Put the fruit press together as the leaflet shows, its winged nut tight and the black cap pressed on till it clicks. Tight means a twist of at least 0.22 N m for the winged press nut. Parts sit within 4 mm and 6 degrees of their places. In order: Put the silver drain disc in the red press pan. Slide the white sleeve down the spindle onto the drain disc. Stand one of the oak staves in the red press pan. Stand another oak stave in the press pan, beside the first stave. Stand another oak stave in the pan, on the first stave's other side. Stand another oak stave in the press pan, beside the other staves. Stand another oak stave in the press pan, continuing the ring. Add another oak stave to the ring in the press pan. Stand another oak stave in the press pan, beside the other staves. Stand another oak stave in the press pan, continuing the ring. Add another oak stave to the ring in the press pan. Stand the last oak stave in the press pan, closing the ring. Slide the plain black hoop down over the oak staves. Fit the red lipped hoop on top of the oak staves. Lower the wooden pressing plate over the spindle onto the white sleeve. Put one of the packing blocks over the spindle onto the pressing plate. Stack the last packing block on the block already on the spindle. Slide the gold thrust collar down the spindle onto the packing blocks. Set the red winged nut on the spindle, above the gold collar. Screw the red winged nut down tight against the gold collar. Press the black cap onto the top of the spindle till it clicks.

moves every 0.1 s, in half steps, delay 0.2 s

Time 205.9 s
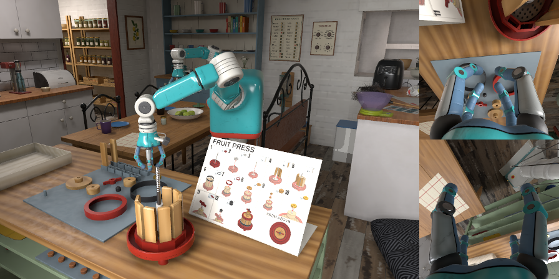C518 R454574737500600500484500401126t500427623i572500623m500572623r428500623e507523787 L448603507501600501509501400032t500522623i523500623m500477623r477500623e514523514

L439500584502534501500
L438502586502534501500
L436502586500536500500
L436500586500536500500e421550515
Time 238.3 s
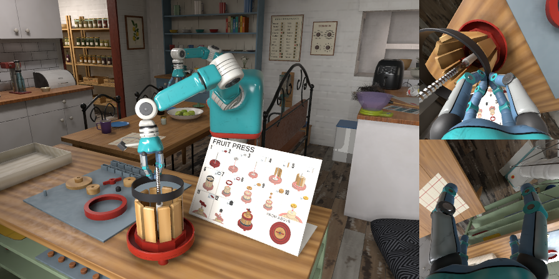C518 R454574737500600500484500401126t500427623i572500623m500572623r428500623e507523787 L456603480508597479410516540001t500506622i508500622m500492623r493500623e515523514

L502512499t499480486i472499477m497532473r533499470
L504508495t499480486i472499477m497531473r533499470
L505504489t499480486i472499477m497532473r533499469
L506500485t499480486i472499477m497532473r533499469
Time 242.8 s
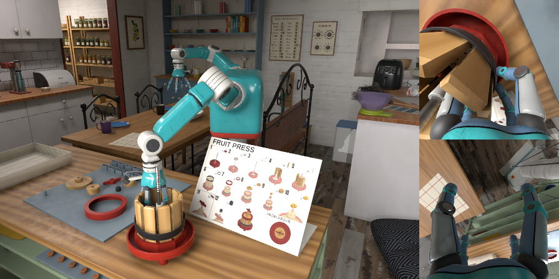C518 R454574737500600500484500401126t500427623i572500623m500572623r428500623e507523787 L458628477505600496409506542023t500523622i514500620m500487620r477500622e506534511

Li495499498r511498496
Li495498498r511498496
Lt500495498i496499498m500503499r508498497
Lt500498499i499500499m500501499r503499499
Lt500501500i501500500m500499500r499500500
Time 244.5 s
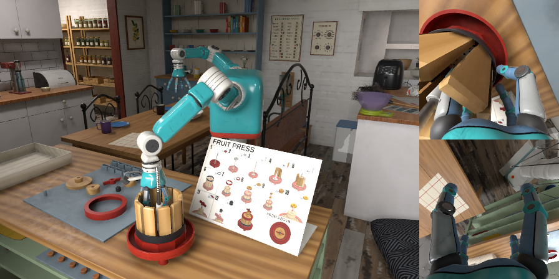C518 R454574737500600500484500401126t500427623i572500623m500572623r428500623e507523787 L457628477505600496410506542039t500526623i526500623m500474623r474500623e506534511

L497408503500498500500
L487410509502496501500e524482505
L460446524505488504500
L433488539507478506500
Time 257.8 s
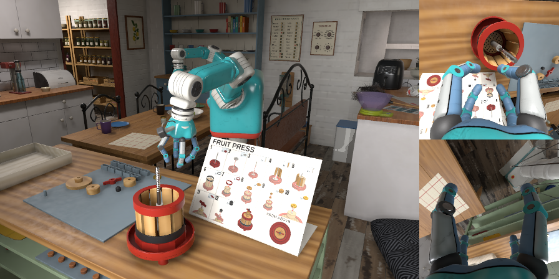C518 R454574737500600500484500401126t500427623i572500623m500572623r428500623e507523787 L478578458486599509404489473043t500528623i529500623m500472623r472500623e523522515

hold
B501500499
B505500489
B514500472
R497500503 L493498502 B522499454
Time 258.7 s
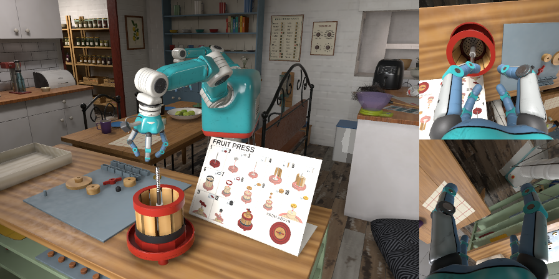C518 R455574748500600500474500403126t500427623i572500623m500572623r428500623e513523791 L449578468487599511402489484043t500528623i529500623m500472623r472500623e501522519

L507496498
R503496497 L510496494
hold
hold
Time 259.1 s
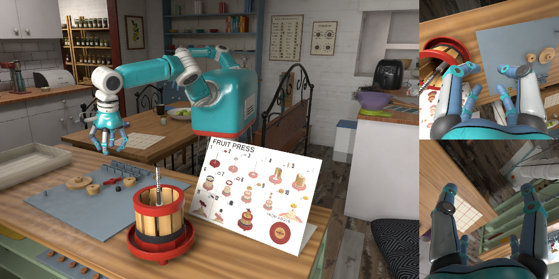C518 R458574756500600500464500407126t500427623i572500623m500572623r428500623e521523793 L423578479489599512401490494043t500528623i529500623m500472623r472500623e480522524

hold
hold
hold
hold
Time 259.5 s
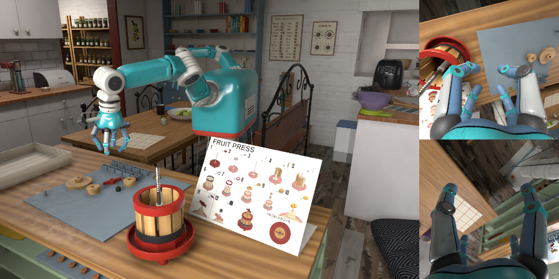C518 R458573756500600500464500407126t500427623i572500623m500572623r428500623e520523793 L424578478489599512401490494043t500528623i529500623m500472623r472500623e481522524

hold
hold
L484510520498508499500 B500500500
L467524543498516499500
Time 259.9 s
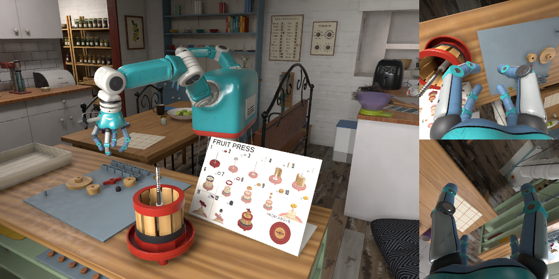C518 R458573756500600500465500406126t500427623i572500623m500572623r428500623e520523794 L425578478489599512401489494043t500528623i529500623m500472623r472500623e481522524

L454534560496524499500
L447540570496528499500
L443542575496528499500
L443542575496528501500
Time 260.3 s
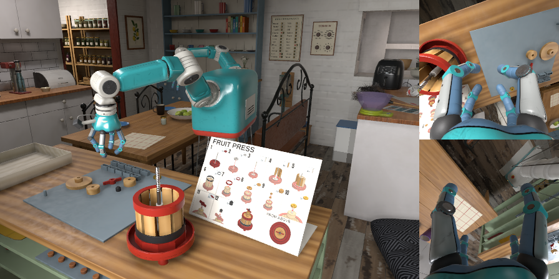C518 R458573756500600500465500406126t500427623i572500623m500572623r428500623e520523794 L420581484490599512401490502043t500528623i529500623m500472623r472500623e480521524

L443544575496530501500
L443544575496530499500
L444542573496530499500
L444542573498530499500
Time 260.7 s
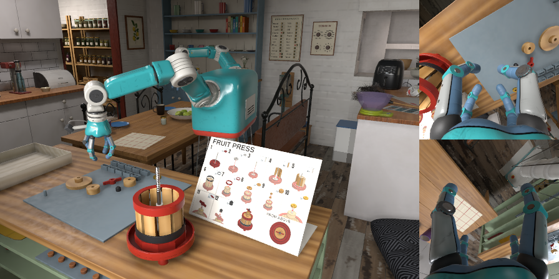C518 R458573756500600500465500406126t500427623i572500623m500572623r428500623e520523794 L408591500493599510403491523043t500528623i529500623m500472623r472500623e475523524

L441542575498528501500
L444542573496528501500
L444542573496528501500
L444542573496528499500
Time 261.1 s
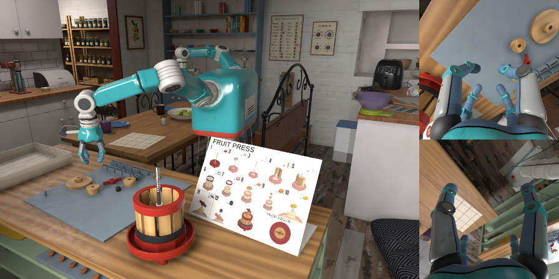C518 R458573756500600500465500406126t500427623i572500623m500572623r428500623e520523793 L394602517496600509412492547043t500528623i529500623m500472623r472500623e465529524

L443544575496530499500
L443542575496530501500
L443542575496528501500e436540534
L446542574496528501500e432540541
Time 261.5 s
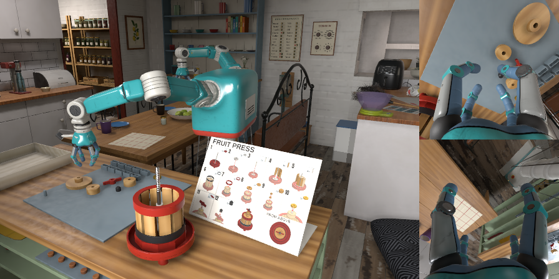C518 R458573756500600500465500406126t500427623i572500623m500572623r428500623e520523794 L381612533498600506424495565043t500528623i529500623m500472623r472500623e452539527

L446542574496530499500e434542548
L446544572496528499500
L444544573496528501500
L449546569496528501500
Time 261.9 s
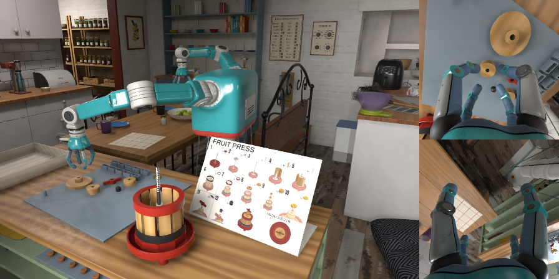C518 R458573756500600500465500406126t500427623i572500623m500572623r428500623e520523794 L368621549500600503441497580043t500528623i529500623m500472623r472500623e437548536

L465548548496520501500
L483548522498508501500
L496530507500502500500
hold
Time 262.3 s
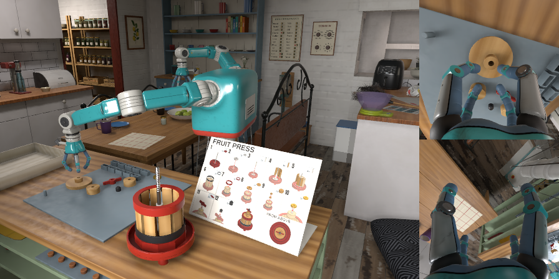C518 R457573756500600500465500406126t500427623i572500623m500572623r428500623e520523794 L358630563501600500456500590043t500528623i529500623m500472623r472500623e426557548

hold
hold
hold
L500516500
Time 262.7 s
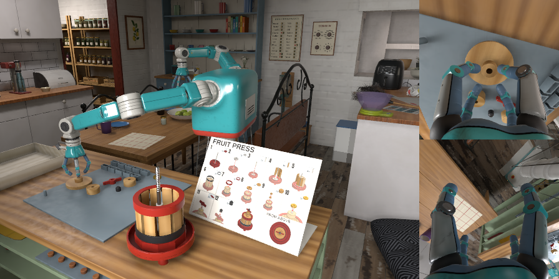C518 R458573756500600500465500406126t500427623i572500623m500572623r428500623e520523794 L357636564501600500458500591043t500528623i529500623m500472623r472500623e424560550

L499532502501500502500
L499534502
L500524500
L502512501
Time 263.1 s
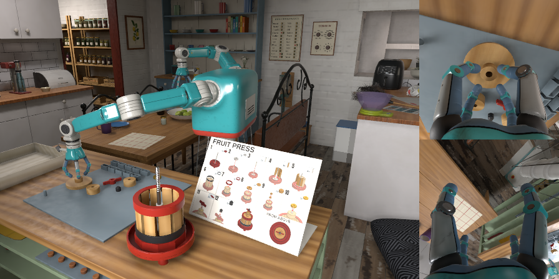C518 R458573756500600500465500406126t500427623i572500623m500572623r428500623e520523794 L356639565500600500458500591043t500528623i529500623m500472623r472500623e424562551

hold
hold
Lt500497500i496500500m500504500r504500500
Lr505500500
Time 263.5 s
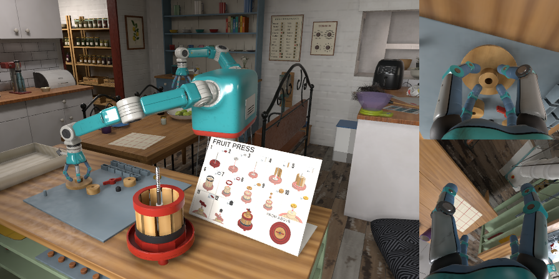C518 R458573756500600500465500406126t500427623i572500623m500572623r428500623e520523793 L356643565500600500458499591043t500528623i529500623m500472623r472500623e424564552

Lt500496500i496500500m500505500r505500500
Lt500496501i496500500m500505500r505500500
Li496500500m500505500r505500500
Lt500496500i496500500m500505500r505500500
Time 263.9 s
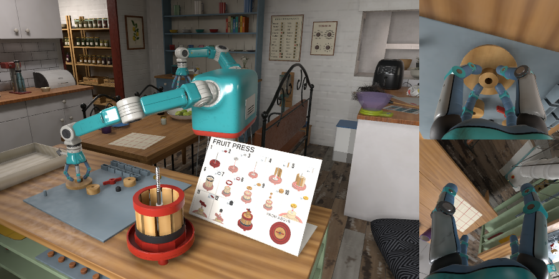C518 R458573756500600500465500406126t500427623i572500623m500572623r428500623e520523793 L356643565500600500458499591037t500526623i526500623m500475623r475500623e424564552

Lt500495500i496500500m500501500r505500500
Lt500495500i495500500m500499500r500500499
Lt500497499i495500499m500506498r506500498
Lt500492495i487500494m500516493r515500493
Lt500489494i484500492m500520491r519500491
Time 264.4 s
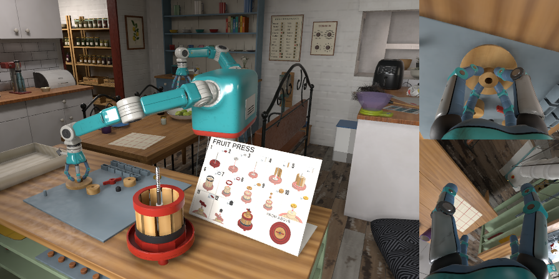C518 R458573756500600500465500406126t500427623i572500623m500572623r428500623e520523793 L356643565499600500458499591029t500520624i521500624m500477624r479500624e424564552

Lm500518492
Lt500490495m500517492r517500492
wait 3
L500492500
L500474500
L502450499
L504426499
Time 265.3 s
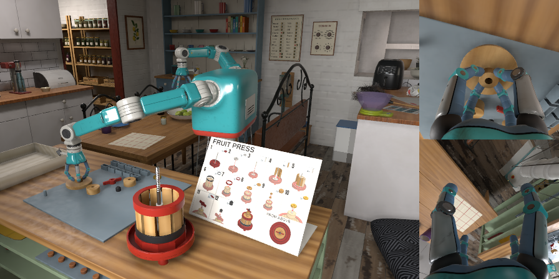C518 R458573756500600500465500406126t500427623i572500623m500572623r428500623e520523793 L356643565500600500458500591026t500519623i520500623m500480623r481500623e424564552

L504408499i484499491m500518491r518499491
L504398501t500488494i482499490m500520490r520499490
L506396502t500486493i480499489m500522488r522499488
L506396502i479499489m500523488r523499488
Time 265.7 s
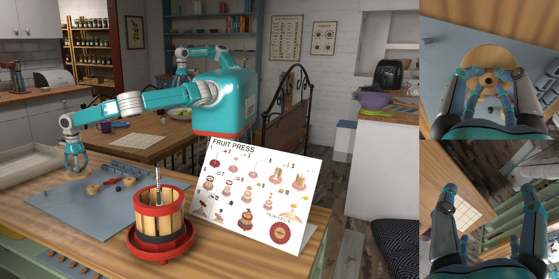C518 R458573756500600500465500406126t500427623i572500623m500572623r428500623e520523794 L357632565499600500458499591026t500519623i520500623m500480623r481500623e425557548

L506396500i479499489r523499488
L506398500i479499489r523499488
L506398500
L506398502
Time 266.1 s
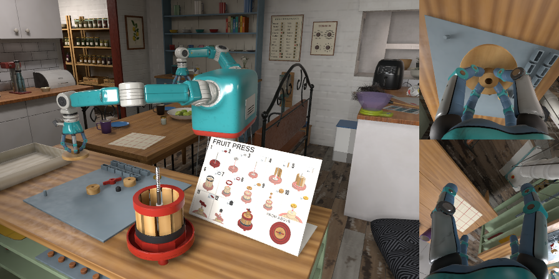C518 R458573756500600500465500406126t500427623i572500623m500572623r428500623e520523794 L358607565499600500458499591026t500519622i520500622m500480623r481500623e428547546

L506402500
L506418500
L506436500
L504466501
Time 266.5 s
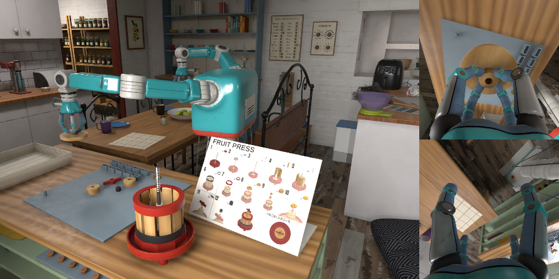C518 R458573756500600500465500406126t500427623i572500623m500572623r428500623e520523794 L359586565499600500458499591026t500519622i520500622m500480623r481500623e429539546

hold
L500496500
hold
B499500501
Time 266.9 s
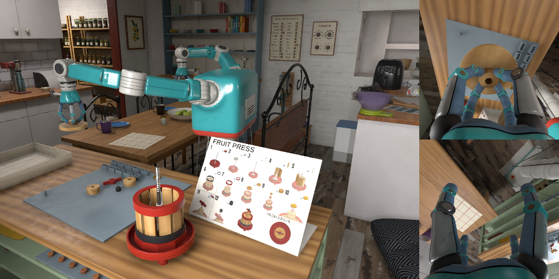C518 R458573756500600500465500406126t500427623i572500623m500572623r428500623e520523793 L359578565499600500458500591026t500519622i520500622m500480623r481500623e429537547

Li479499489m499523488r523499488 B495500510
Li479499489m499523488r523499488 B487500528
R505496495 L508496494i479499489m499523488r523499488 B479500546
R508494494 L511494491i479499489m499523488r523499488 B474501555
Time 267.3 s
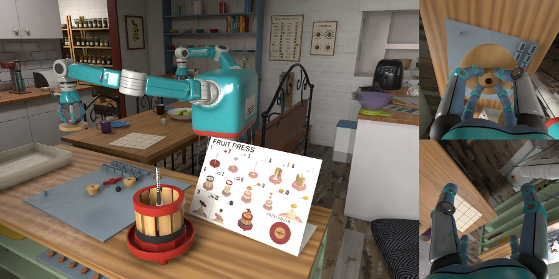C518 R458574756500600500465500406126t500427623i572500623m500572623r428500623e520523793 L359578565500600500458500591026t500519622i520500622m500480623r481500623e430537546

Li479499489m499523488r523499488 B473502559
R498498501 Li479499489m499523488r523499488 B477504558
Li479499489m499523488r523499488 B484505550
Li479499489m499523488r523499488 B492505533
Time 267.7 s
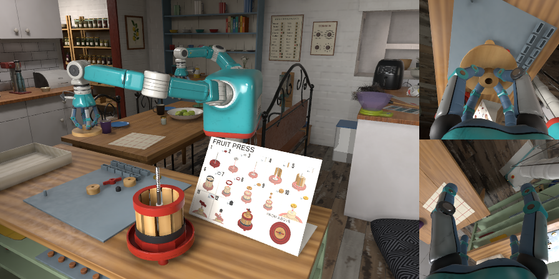C518 R457573744500600500477500403126t500427623i572500623m500572623r428500623e513523790 L384577542499600500446499584026t500519622i520500622m500480623r481500623e455537534

R501500502 Li479498489m499523488r523498488
L498498506i479498489m499523488r523498488
L501496504i479498489m499523488r523498488
R506494500 Li479498489m499523488r523498488
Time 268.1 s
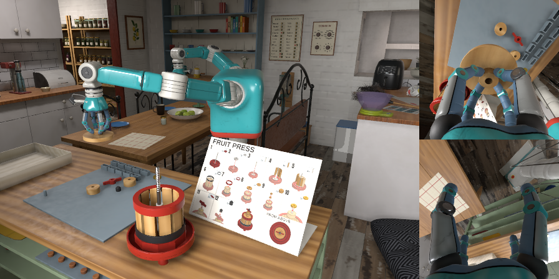C518 R453573737500600500485500401126t500427623i572500623m500572623r428500623e506523787 L397578530499600500440499580026t500519622i520500622m500480623r481500623e469537527

Li479498489m499523488r523498488
Li479498489m499523488r523498487
Li479498489m499523488r523498487
Li479498489m499523488r523498488
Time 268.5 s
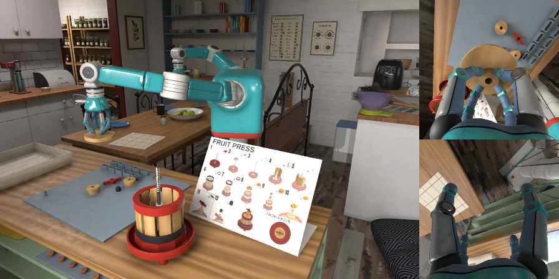C518 R454573737500600500486500401126t500427623i572500623m500572623r428500623e506523787 L399578529499600500439499579026t500519622i520500622m500480623r481500623e470537527

Li479498489m499523488r523498488
L507496498i479498489m499523488r523498487 B500500500
L522496481500498500500i479498489m499523488r523498487
L546494461i479498489m499523488r523498487
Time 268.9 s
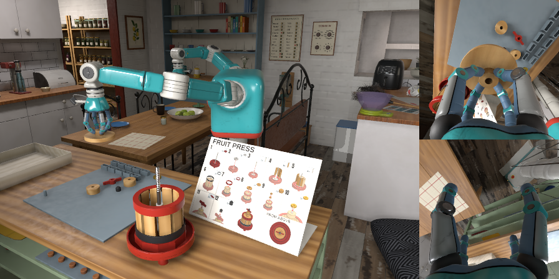C518 R453573737500600500486500401126t500427623i572500623m500572623r428500623e506523787 L399578529499600500439500579026t500519622i520500622m500480623r481500623e470537527

L566492444500496500500i479498489m499523488r523498487
L574492436500494500500i479498489m499523488r523498487
L577492433i479498489m499523488r523498487
L580492431500496500500i479498489m499523488r523498488
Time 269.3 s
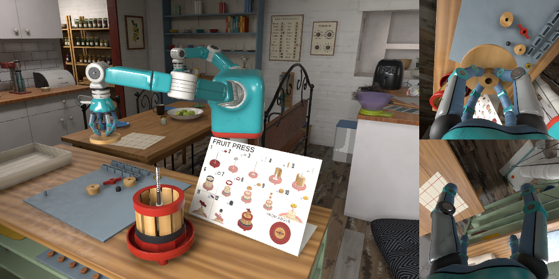C518 R453573736500600500486500401126t500427623i572500623m500572623r428500623e506523787 L406578524500600500438500578026t500519622i520500622m500480623r481500623e480536521

L579494433500496500500i479498489m499523488r523498487
R502498501 L580494431500494500500i479498489m499523488r523498487
L580492431501494498500i479498489m499523488r523498487
L579492433501494498500i479498489m499523488r523498487
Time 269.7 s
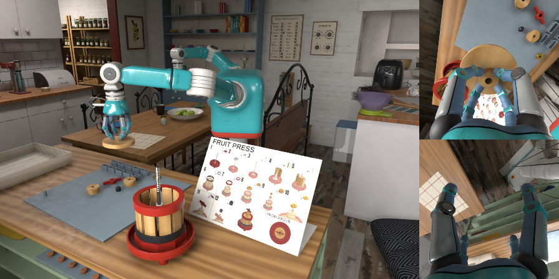C518 R453573737500600500486500401126t500427623i572500623m500572623r428500623e506523787 L424577508499600500435499576026t500519622i520500622m500480623r481500623e496532514

L579492433i479498489m499523488r523498487
L577494433498496499500i479498489m499523488r523498487
L578494431498494499500i479498489m499523488r523498487
L580492431500494500500i479498489m499523488r523498487e549492502
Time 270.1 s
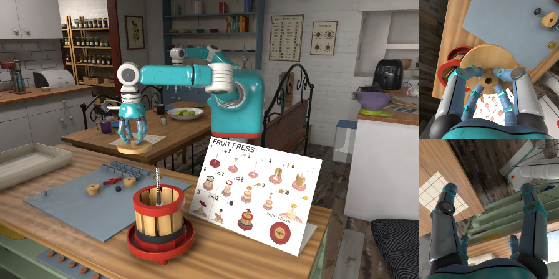C518 R453573737500600500486500401126t500427623i572500623m500572623r428500623e506523787 L441576493500600501432500573026t500519622i520500622m500480623r481500623e511528513

L580492431500494500500i479498489m499523488r523498487
R502496501 L580492431500494500500i479498489m499523488r523498487
L580494431i479498489m499523488r523498487
L577494435500496500500i479498489m499523488r523498487
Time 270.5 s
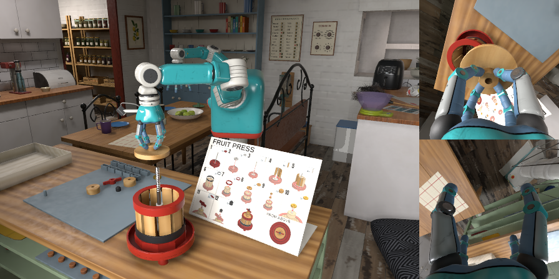C518 R453573737500600500486500401126t500427623i572500623m500572623r428500623e506523787 L458575478500600500429500570026t500519622i520500622m500480623r481500623e522526513

L563494445498496499500i479497489m499523488r523497487
L549494458498496499500i479497489m498523488r523497487
L527496477i479497489m498523488r523497487
Li479497489m498523488r523497487
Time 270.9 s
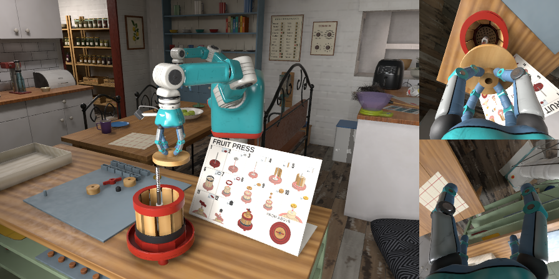C518 R453573737500600500486500401126t500427623i572500623m500572623r428500623e506523787 L474575465500600500426500568026t500519622i520500622m500480623r481500623e527524514

Li479497489m498523488r523497487
Li479497489m498523488r523497487
R501498498 L504498501i479497489m498523488r523497487
Li479497489m498523488r523497487
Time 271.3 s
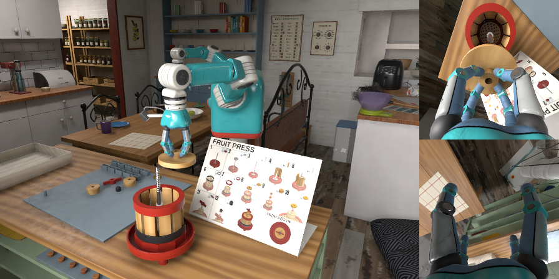C518 R453573737500600500486500401126t500427623i572500623m500572623r428500623e506523787 L478575462500600500426500567026t500519622i520500622m500480623r481500623e528524514

Li479497489m498523488r523497487
Li479497489m498523488r523497487
L496496499t500488494i481497490m498521489r521497489
L473500499502500499500t500490496i484497493m498517492r517497492
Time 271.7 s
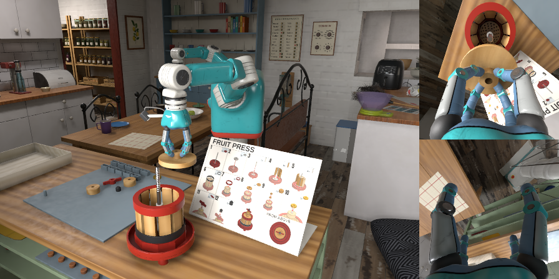C518 R453573737500600500486500401126t500427623i572500623m500572623r428500623e506523787 L478575462500600500426500567026t500519622i520500622m500480623r481500623e528524514

L448504500t500492497i487497494m498515493r515497493
L434508500502500499500t500494497i489497495m498513494r513497494
L437508501502500499500t500494498i490498496m499512495r512498495
L462512502t500495498i491498496m499511496r511498495
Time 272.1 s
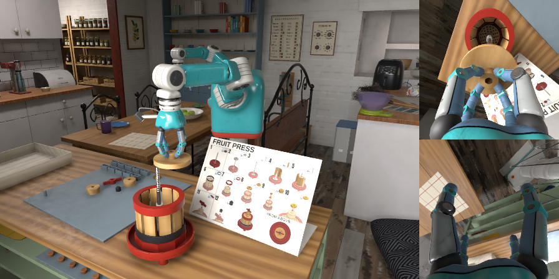C518 R453573737500600500486500401126t500427623i572500623m500572623r428500623e506523787 L472575462501600501426500567026t500520623i520500622m500480623r481500623e522526513

L485516500i491498496m499510496r511498495
L499518498t500495498i492498497m499510496r510498496
L502520501t500496498i492498497m499510496r510498496
L502530501i492498497m499509496r510498496
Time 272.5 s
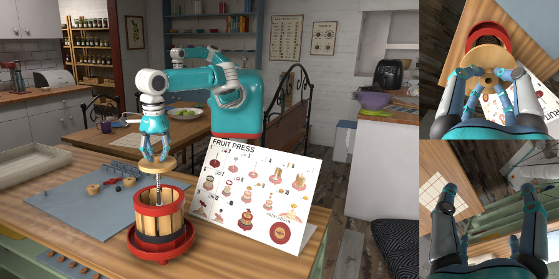C518 R453573737500600500486500401126t500427623i572500623m500572623r428500623e506523787 L463578462501600502426500567027t500520623i521500623m500480623r480500623e513529512

L502538501498500501500i493498497m499509496r510498496
L502536501485500500500i493498497m499509496r509498496
L501528502469500499500i493498497m499509496r509498496
L503526505461500499500i493498497m499509496r509498496e543482504
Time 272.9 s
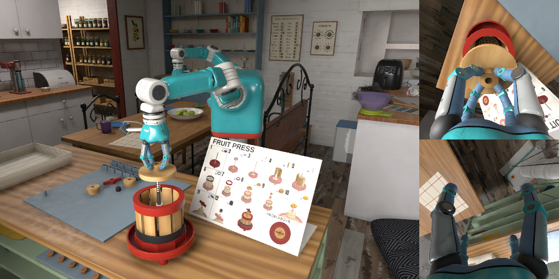C518 R453573737500600500486500401126t500427623i572500623m500572623r428500623e506523787 L463586462501600501426500567027t500520623i521500623m500479623r480500623e514529512

L503526505461500499500t500496499i493498497m499510496r509498496e536488504
L501528504461500499500i492498497m499510496r509498497
L501530504461500499500i492498497m499509497r508498497
L501530504463500500500i492498496m499509496r508498497
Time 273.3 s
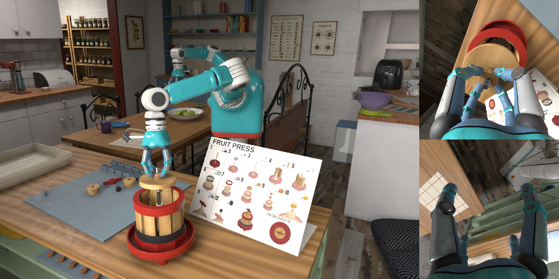C518 R453573737500600500486500401126t500427623i572500623m500572623r428500623e506523787 L463592462502597476426518565027t500520623i522500623m500480623r481500622e522526513

L500530506463500498500i491498496m499509496r508498497
L499534504465500498500t500494498m500508497r507497498
L499538504471500500500i494501498m500505498r507497498
L499538502i494501498r507497498
